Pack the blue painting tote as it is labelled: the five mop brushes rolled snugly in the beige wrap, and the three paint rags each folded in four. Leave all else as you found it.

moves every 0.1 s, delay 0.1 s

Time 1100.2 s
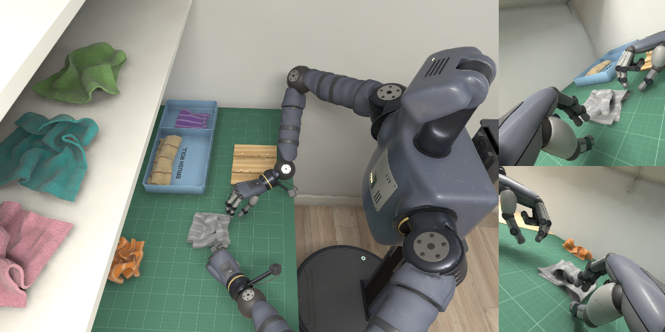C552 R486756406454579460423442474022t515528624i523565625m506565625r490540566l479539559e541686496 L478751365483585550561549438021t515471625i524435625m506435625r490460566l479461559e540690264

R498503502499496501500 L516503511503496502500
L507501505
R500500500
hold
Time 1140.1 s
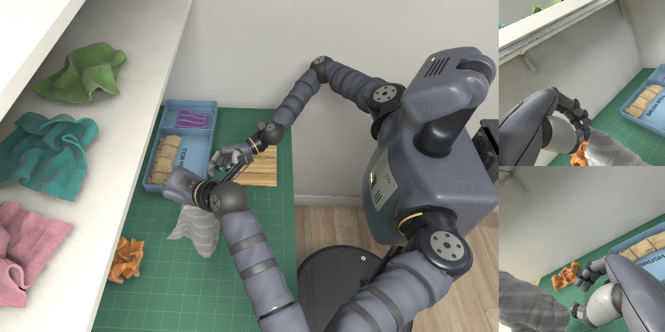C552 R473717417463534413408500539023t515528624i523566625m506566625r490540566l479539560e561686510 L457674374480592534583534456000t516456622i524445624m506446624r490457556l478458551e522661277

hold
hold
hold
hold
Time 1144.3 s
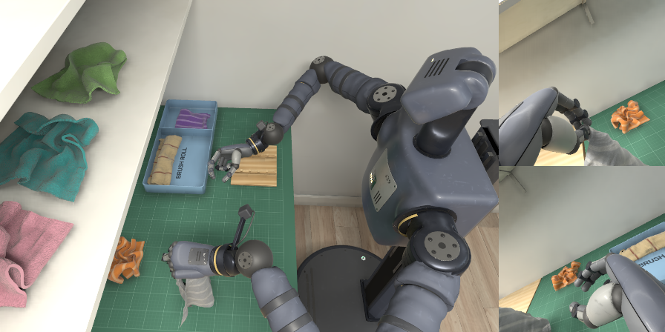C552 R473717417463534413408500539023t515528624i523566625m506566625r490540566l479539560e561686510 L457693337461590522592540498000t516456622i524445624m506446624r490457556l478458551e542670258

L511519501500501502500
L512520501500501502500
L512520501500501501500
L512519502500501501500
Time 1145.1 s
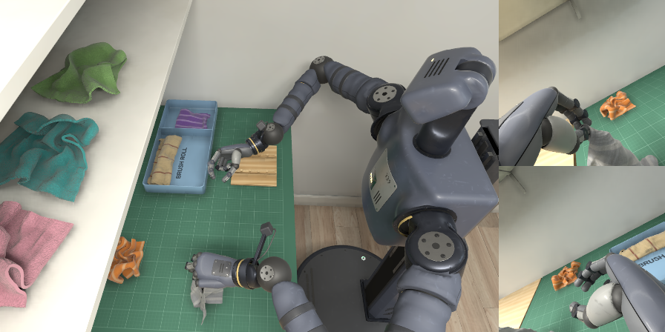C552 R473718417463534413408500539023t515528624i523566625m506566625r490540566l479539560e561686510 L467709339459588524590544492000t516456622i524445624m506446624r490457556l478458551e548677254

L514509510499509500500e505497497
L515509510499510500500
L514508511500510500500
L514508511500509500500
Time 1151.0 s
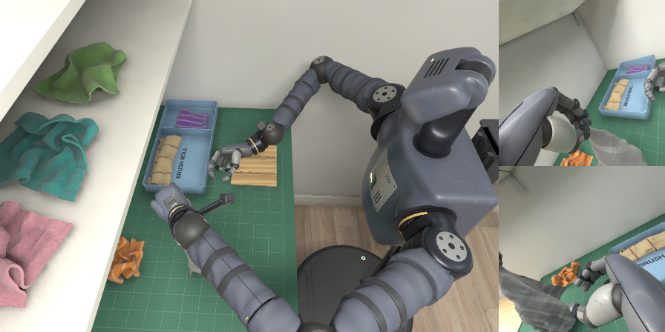C552 R473717417463534413408500539023t515528624i523566625m506566625r490540566l479539560e561686510 L451691374490593536560535428000t516456622i524445624m506446624r490457556l478458551e522652279

L504490499501490500500
L504490499501490500500
L504489499501490499500
L504490499500490499500
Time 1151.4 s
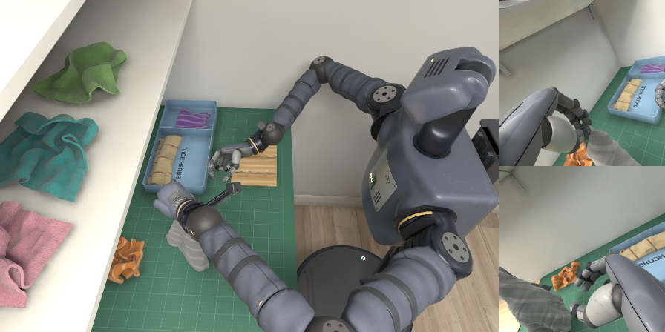C552 R473717417463534413408500539023t515528624i523566625m506566625r490540566l479539560e561686510 L452686373485592536570535438000t516456622i524445624m506446624r490457556l478458551e525641278

L504490499500490499500
L504490499501490499500e508476505
L504491498501490499500
L505491499500490499500
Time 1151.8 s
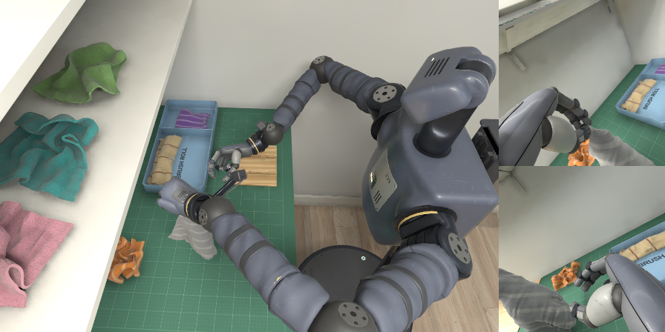C552 R473717417463534413408500539023t515528624i523566625m506566625r490540566l479539560e561686510 L454682372481592534579535450000t516456622i524445624m506446624r490457556l478458551e528630280

L504491499500490499500
L503490499501490500500
L504489499501490500500
L504489499501490500500
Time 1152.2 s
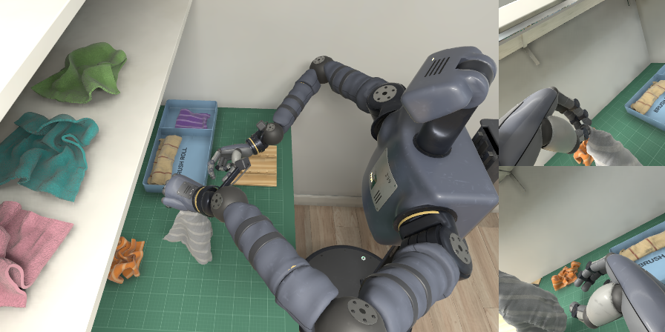C552 R473718417463534413408500539023t515528624i523566625m506566625r490540566l479539560e561686510 L455678372477592531586535462000t516456622i524445624m506446624r490457556l478458551e530627281

L504490499501490500500
L504492499500491499500
L503495499500494499500
L501498500
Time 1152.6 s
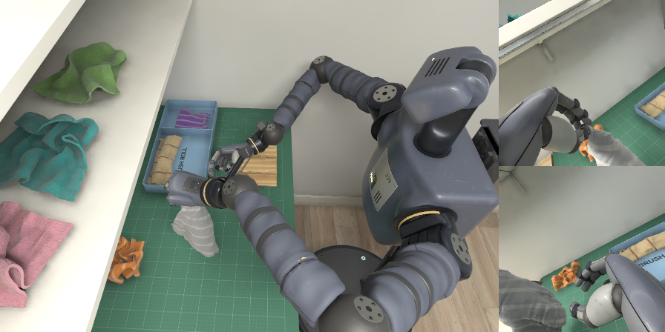C552 R473717417463534413408500539023t515528624i523566625m506566625r490540566l479539560e561686510 L457674371473592529591534475000t516456622i524445624m506446624r490457556l478458551e531625281

hold
hold
hold
hold
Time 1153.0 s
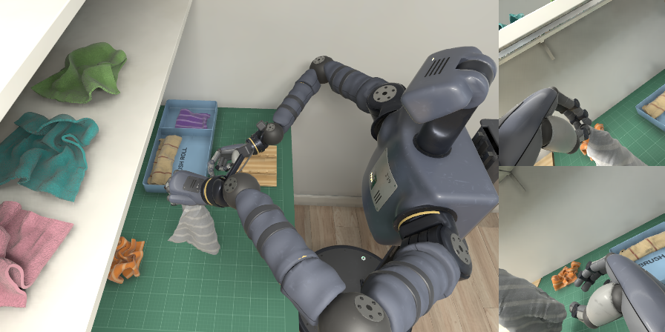C552 R473717417463534413408500539023t515528624i523566625m506566625r490540566l479539560e561686510 L457674371473592529591534476000t516456622i524445624m506446624r490457556l478458551e531625281

hold
hold
hold
hold
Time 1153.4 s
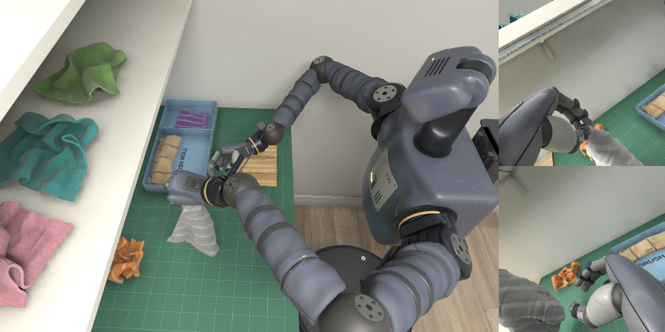C552 R473717417463534413408500539023t515528624i523566625m506566625r490540566l479539560e561686510 L457674371473592529591534476000t516456622i524445624m506446624r490457556l478458551e531625281

hold
hold
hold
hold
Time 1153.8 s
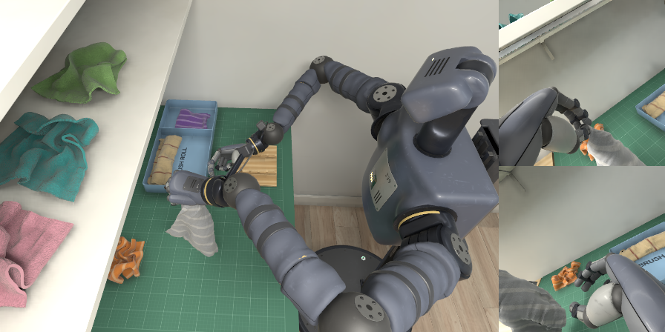C552 R473717417463534413408500539023t515528624i523566625m506566625r490540566l479539560e561686510 L457674371473592529591534476000t516456622i524445624m506446624r490457556l478458551e531625281

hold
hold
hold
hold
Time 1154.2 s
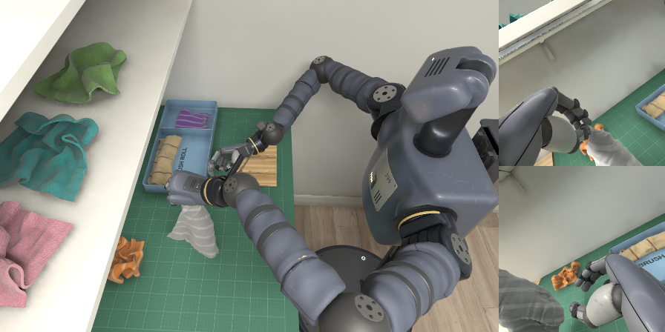C552 R473717417463534413408500539023t515528624i523566625m506566625r490540566l479539560e561686510 L457674371473592529591534476000t516456622i524445624m506446624r490457556l478458551e531625281

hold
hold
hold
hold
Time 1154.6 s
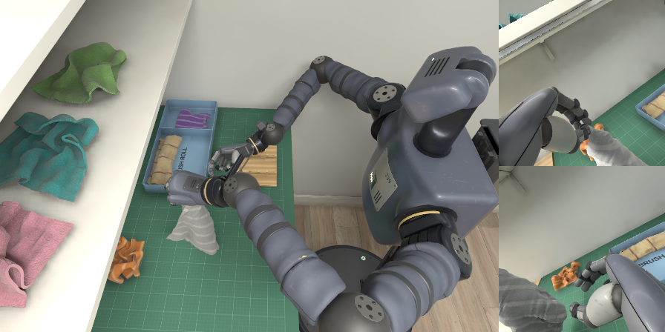C552 R473717417463534413408500539023t515528624i523566625m506566625r490540566l479539560e561686510 L457674371473592529591534476000t516456622i524445624m506446624r490457556l478458551e531625281

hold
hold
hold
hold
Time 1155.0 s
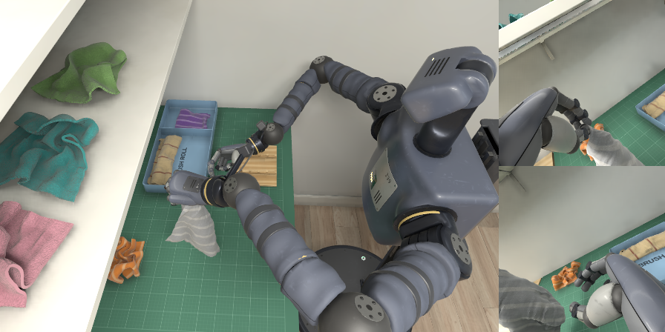C552 R473717417463534413408500539023t515528624i523566625m506566625r490540566l479539560e561686510 L457674371473592529591534476000t516456622i524445624m506446624r490457556l478458551e531625281

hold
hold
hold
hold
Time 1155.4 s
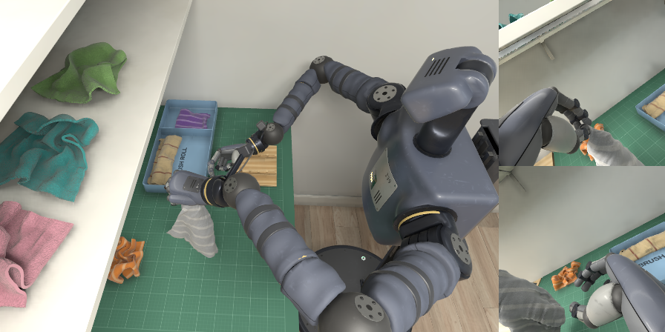C552 R473717417463534413408500539023t515528624i523566625m506566625r490540566l479539560e561686510 L457674371473592529591534476000t516456622i524445624m506446624r490457556l478458551e531625281

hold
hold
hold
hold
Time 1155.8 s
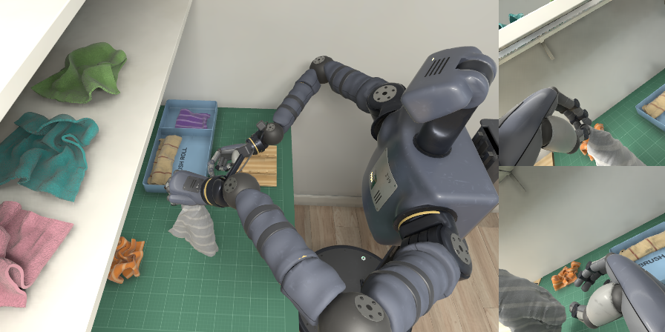C552 R473717417463534413408500539023t515528624i523566625m506566625r490540566l479539560e561686510 L457674371473592529591534476000t516456622i524445624m506446624r490457556l478458551e531625281

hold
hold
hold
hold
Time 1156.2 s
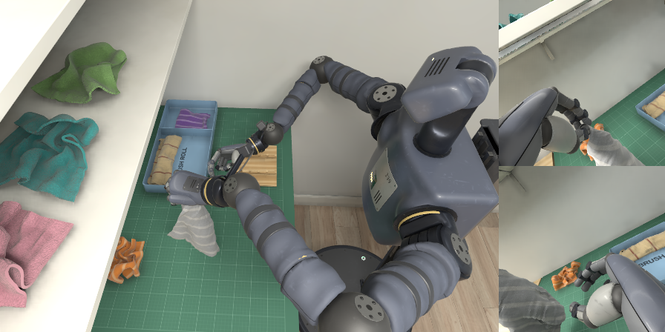C552 R473717417463534413408500539023t515528624i523566625m506566625r490540566l479539560e561686510 L457674371473592529591534476000t516456622i524445624m506446624r490457556l478458551e531625281

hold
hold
L500500499497499500500
L501501499493499500500e501489510
L501501499491499499500
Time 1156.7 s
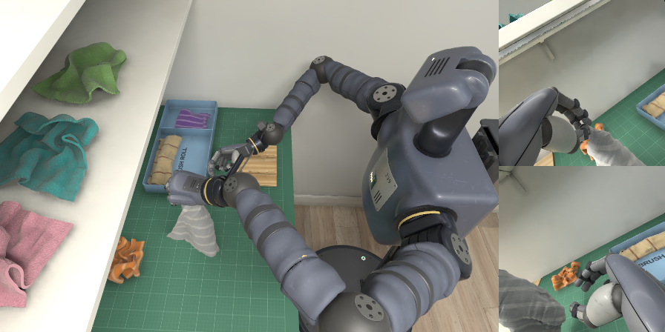C552 R473717417463534413408500539023t515528624i523566625m506566625r490540566l479539560e561686510 L457674371473592527591534476000t516456622i524445624m506446624r490457556l478458551e531624282

L501500500491499499500
L501500499491499499500
L501501499491499499500
L500501499491499499500
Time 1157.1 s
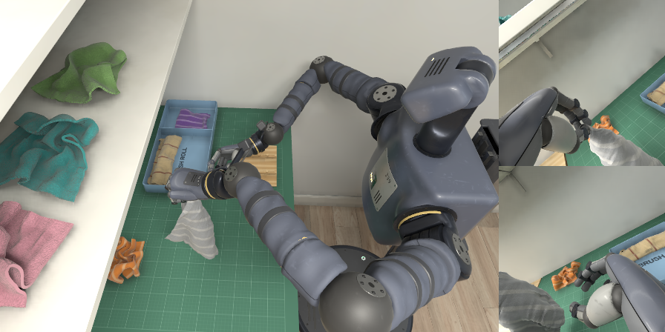C552 R473717417463534413408500539023t515528624i523566625m506566625r490540566l479539560e561686510 L457675370474596514592529473000t516456622i524445624m506447624r490457556l478458551e531619287

L500501499491499500500
L501502499491498500500
L501502499491498499500
L501501499492499499500
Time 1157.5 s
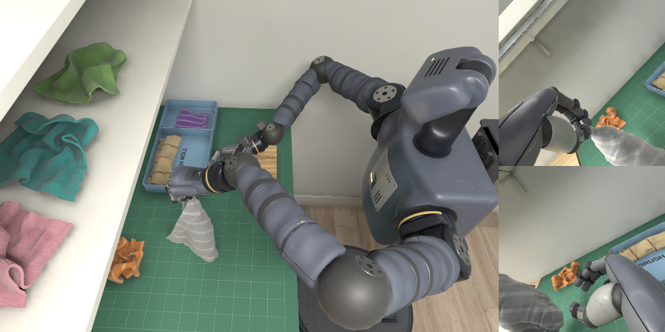C552 R473717417463534413408500539023t515528624i523566625m506566625r490540566l479539560e561686510 L457675369474597500592525471000t516456622i524445624m506447624r490457556l478458551e531616292

L500501499492499499500
L500501499491499499500e500491515
L501501499491499499500
L501501500491499500500
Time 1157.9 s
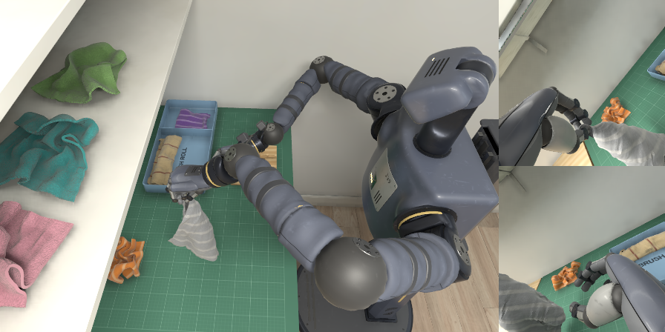C552 R473717417463534413408500539023t515528624i523566625m506566625r490540566l479539560e561686510 L458676368476596488593519470000t516456622i524445624m506447624r490457556l478458551e530613298

L500502499491498500500
L500502498492498499500
L501502499492499499500
L501501499491499499500
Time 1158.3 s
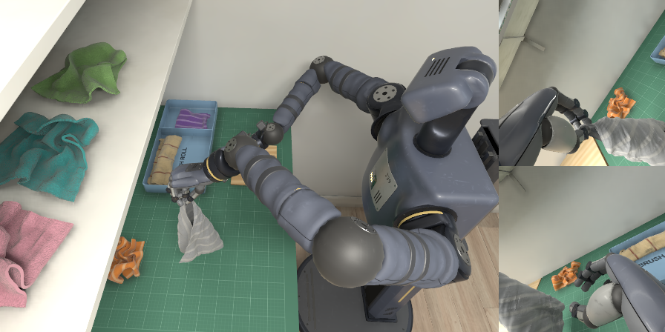C552 R473718417463534413408500539023t515528624i523566625m506566625r490540566l479539560e561686510 L458677367477594475594515470000t516456622i524445624m506447624r490457556l478458551e529611304

L501501499492499499500
L500501500495499500500
L500500500498500500500
hold
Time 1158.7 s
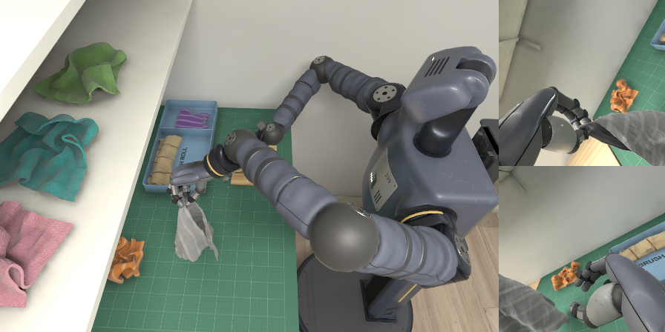C552 R473718417463534413408500539023t515528624i523566625m506566625r490540566l479539560e561686510 L458677367479591464595510470000t516456622i524445624m506447624r490457556l478458551e529610308

hold
hold
hold
L500500500
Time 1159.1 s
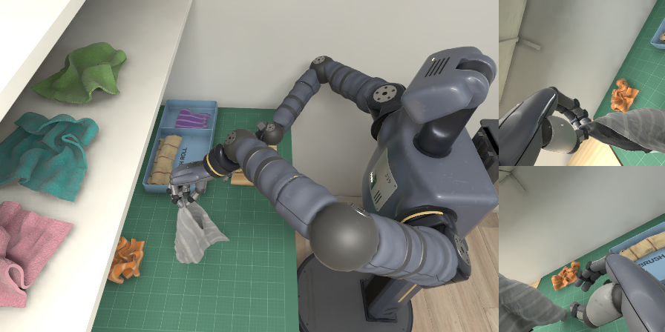C552 R473717417463534413408500539023t515528624i523566625m506566625r490540566l479539560e561686510 L458677366479591464595510469000t516456622i524445624m506447624r490457556l478458551e529610308

hold
hold
hold
hold
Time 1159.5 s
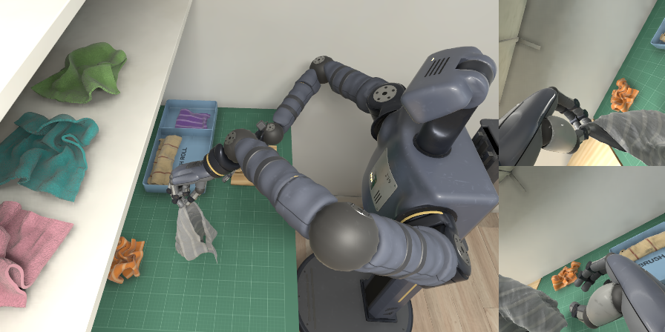C552 R473717417463534413408500539023t515528624i523566625m506566625r490540566l479539560e561686510 L458677366479591464595510469000t516456622i524445624m506447624r490457556l478458551e529610308

hold
hold
hold
hold
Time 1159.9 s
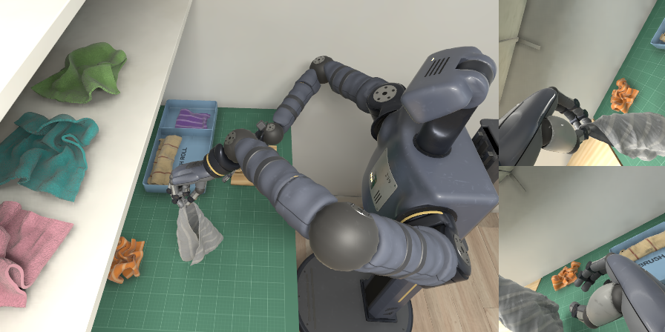C552 R473717417463534413408500539023t515528624i523566625m506566625r490540566l479539560e561686510 L458677366479591464595510469000t516456622i524445624m506447624r490457556l478458551e529610308

hold
hold
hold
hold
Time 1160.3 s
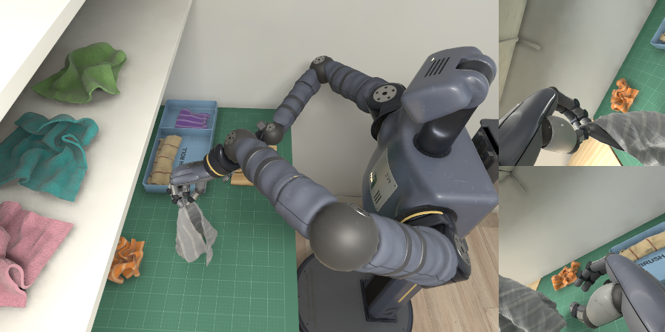C552 R473717417463534413408500539023t515528624i523566625m506566625r490540566l479539560e561686510 L458677366479591464595510469000t516456622i524445624m506447624r490457556l478458551e529610308

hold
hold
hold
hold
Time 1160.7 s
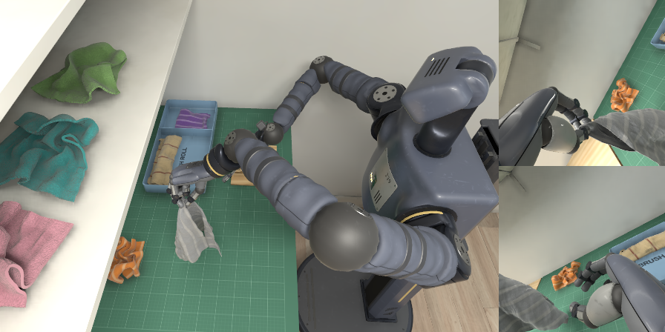C552 R473717417463534413408500539023t515528624i523566625m506566625r490540566l479539560e561686510 L458677366479591464595510469000t516456622i524445624m506447624r490457556l478458551e529610308

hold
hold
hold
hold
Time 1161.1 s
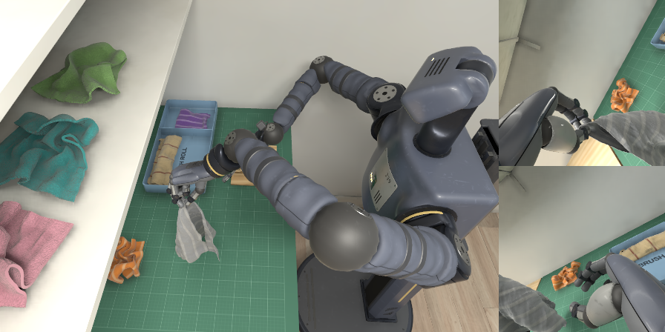C552 R473717417463534413408500539023t515528624i523566625m506566625r490540566l479539560e561686510 L458677366479591464595510469000t516456622i524445624m506447624r490457556l478458551e529610308

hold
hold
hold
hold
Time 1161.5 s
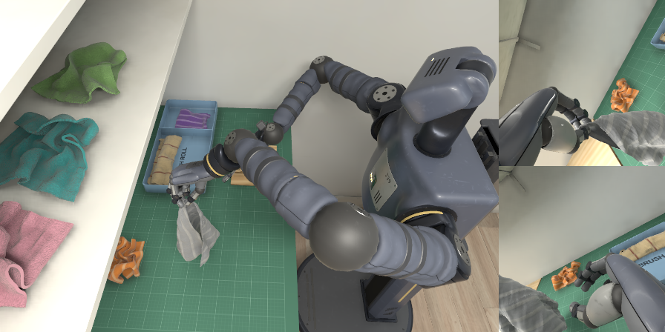C552 R473717417463534413408500539023t515528624i523566625m506566625r490540566l479539560e561686510 L458677366479591464595510469000t516456622i524445624m506447624r490457556l478458551e529610308

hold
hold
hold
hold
